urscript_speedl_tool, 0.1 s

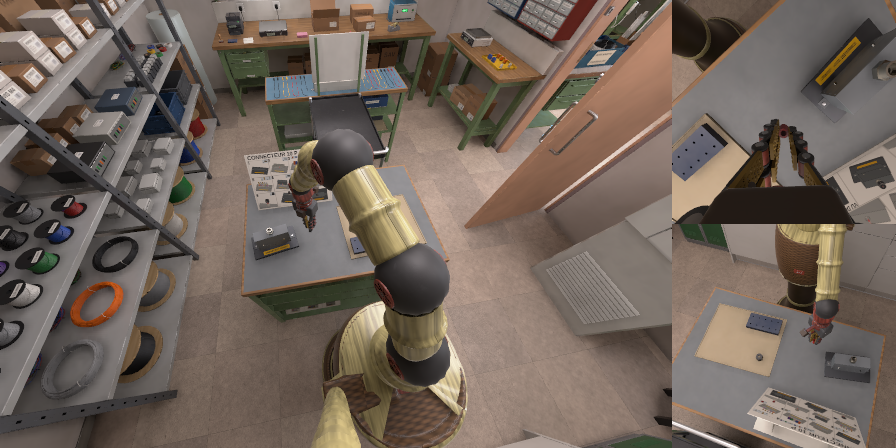R -119 871 541, 2 100 0, -90 2 43, 13. Base. Camera 1028, 0 85 53, 100 0 0

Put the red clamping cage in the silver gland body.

speedl(in_tool([0.100, 0.254, -0.044, 0.09, 0.03, -0.91]), a=5)
rq_move(240)
set_base([0.000, 0.000, 0.00])
